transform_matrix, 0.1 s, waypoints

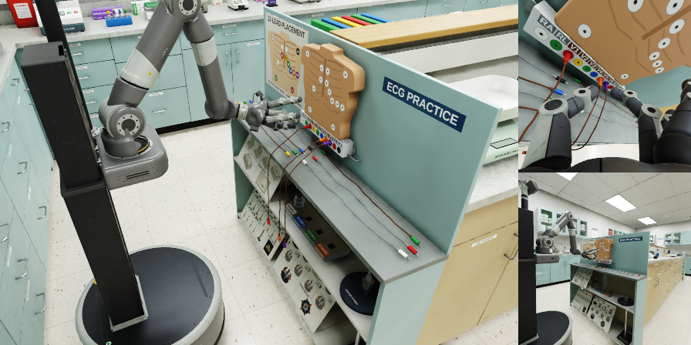R 645 -26 925, 88 -40 -26, -7 -65 76, 20, tips 0 -23 175, 30 125 156, 0 21 178, -30 124 158. Base. Camera 4 -1159 1580, 33 76 -56, 91 -42 -2
matrix: 0.472 -0.072 0.879 0.645 0.650 -0.645 -0.402 -0.026 0.596 0.760 -0.258 0.925; gripper: 0.020; thumb: 0.000 -0.023 0.175; index: 0.030 0.125 0.156; middle: 0.000 0.021 0.178; ring: -0.030 0.124 0.158
base: 0.000 0.000 0.000

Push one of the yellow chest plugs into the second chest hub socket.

matrix: 0.473 -0.081 0.878 0.640 0.659 -0.628 -0.413 0.004 0.585 0.774 -0.244 0.927; thumb: 0.000 -0.022 0.175; middle: 0.000 0.020 0.177; ring: -0.030 0.126 0.155
base: 0.000 0.000 0.001
